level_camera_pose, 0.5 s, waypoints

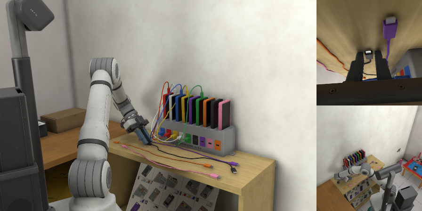R -68 516 1428, 52 73 -44, 65 -1 76, 19. Camera 532, -1 24 97, 100 4 0
R483629607552573456565499576019

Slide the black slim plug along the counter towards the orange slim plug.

R483629607552574457565499576000
